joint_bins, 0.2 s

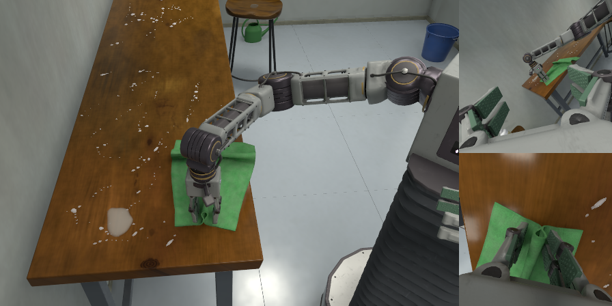R joints 52 64 -40 86 -107 102 -23, 582 -507 20, 0 0 -100, 58 -81 0, 40. L joints 19 25 -19 140 -105 58 -38, 416 -31 243, 25 -97 -7, -91 -21 -36, 112. Torso joints 389. Camera 1063 -24 854, -57 -47 -68, -64 77 0

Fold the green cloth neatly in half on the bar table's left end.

128 128 128 129 128 127 128 84 128 128 128 128 128 128 128 255 128
